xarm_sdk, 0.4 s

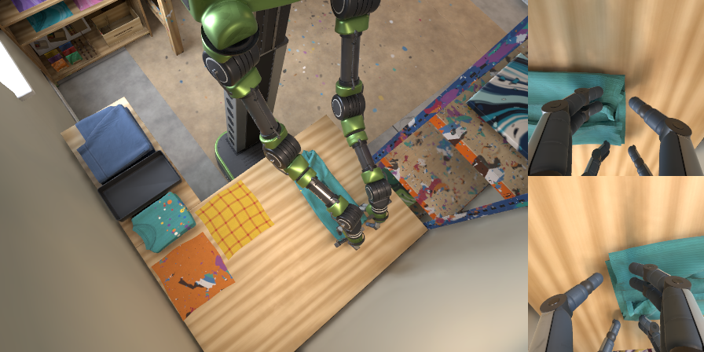R 700 -45 43, 0 9 -100, -100 -2 -1, 36, tips 0 -27 145, 12 26 147, -12 26 146. L 682 72 42, 1 -9 -100, 100 1 1, 36, tips 0 27 146, 12 -26 147, -12 -26 147. Base. Camera 582 -506 1399, -21 22 -95, 55 83 7
right.set_servo_cartesian([699.9, -45.4, 42.9, -179.7, 5.1, -89.1])
right.set_gripper_position(241)
right.move_thumb(0.0, -26.9, 145.5)
right.move_index(11.5, 26.0, 146.6)
right.move_middle(-11.5, 25.9, 146.4)
left.set_servo_cartesian([681.7, 71.7, 41.8, 179.5, 5.1, 90.6])
left.set_gripper_position(242)
left.move_thumb(0.0, 26.9, 145.6)
left.move_index(11.5, -26.0, 147.2)
left.move_middle(-11.5, -26.0, 146.7)
base.move(0.0, 0.0, 0.0)

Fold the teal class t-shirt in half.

right.set_servo_cartesian([699.4, -42.6, 34.2, -180.0, 4.9, -89.2])
right.set_gripper_position(242)
right.move_thumb(0.0, -27.0, 145.4)
right.move_index(11.5, 26.1, 146.6)
right.move_middle(-11.5, 26.0, 146.4)
left.set_servo_cartesian([681.8, 72.3, 32.9, 179.8, 4.7, 90.6])
left.move_thumb(0.0, 27.0, 145.5)
left.move_index(11.5, -26.1, 147.1)
left.move_middle(-11.5, -26.1, 146.7)
base.move(0.1, -0.2, 0.0)
